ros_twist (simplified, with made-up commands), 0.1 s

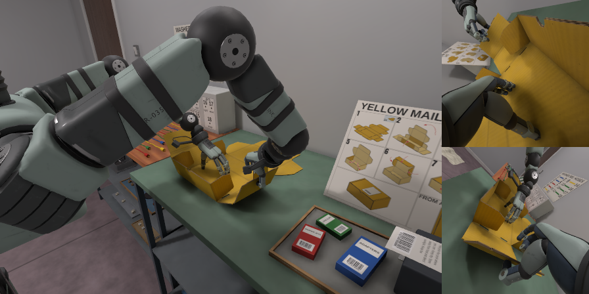R 528 -165 936, 6 16 -99, 37 91 17, 31, tips 13 9 91, 13 69 92, 5 37 63, -8 34 55. L 557 59 862, 6 -3 -100, -18 98 -4, 81, tips 12 13 102, 17 -89 104, 4 -91 105, -10 -90 102. Base. Camera 79 -575 1317, 58 70 -41, 75 -66 -6

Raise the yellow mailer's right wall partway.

right_twist: {linear: {x: 0.004, y: 0.169, z: 0.085}, angular: {x: 0.00, y: -0.03, z: -0.10}}
right_gripper: {position: 0.031}
right_thumb: {thumb_x: 0.000, thumb_y: 0.000, thumb_z: 0.000}
right_index: {index_x: 0.000, index_y: 0.000, index_z: 0.000}
right_middle: {middle_x: 0.000, middle_y: 0.000, middle_z: 0.000}
right_ring: {ring_x: 0.000, ring_y: 0.000, ring_z: 0.000}
left_twist: {linear: {x: 0.000, y: 0.000, z: 0.000}, angular: {x: 0.00, y: 0.00, z: 0.00}}
left_gripper: {position: 0.076}
left_thumb: {thumb_x: 0.000, thumb_y: 0.009, thumb_z: 0.000}
left_index: {index_x: 0.000, index_y: 0.000, index_z: 0.000}
left_middle: {middle_x: 0.000, middle_y: 0.000, middle_z: 0.000}
left_ring: {ring_x: 0.000, ring_y: 0.000, ring_z: 0.000}
cmd_vel: {linear: {x: 0.000, y: 0.000}, angular: {z: 0.00}}
